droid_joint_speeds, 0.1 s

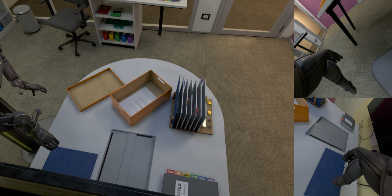R joints 29 118 -55 130 66 -52 86, 317 -481 1020, -13 16 -98, 63 -75 -20, 60, tips 13 3 105, 18 75 105, 3 75 105, -10 76 102, -23 78 91. L joints -25 42 -61 83 -68 -42 124, 106 244 593, 0 0 -100, -100 0 0, 81, tips 13 10 103, 18 -89 104, 3 -90 105, -11 -90 102, -24 -88 86. Torso joints 790. Base. Camera 637 -981 1914, 22 53 -82, 93 -36 1

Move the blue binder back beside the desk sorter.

[0.01, 0.01, 0.00, 0.02, -0.01, 0.00, 0.02, 0.25, 0.000, 0.000, 0.000, 0.000, 0.000, 0.000, 0.000, 0.000, 0.000, 0.000, 0.000, 0.000, 0.000, 0.000, 0.000, 0.00, 0.00, 0.00, -0.01, -0.02, 0.00, 0.02, 0.00, 0.000, 0.000, 0.000, 0.000, 0.000, 0.000, 0.000, 0.000, 0.000, 0.000, 0.000, 0.000, 0.000, 0.000, 0.000, 0.000, -0.017, -0.031, 0.03]
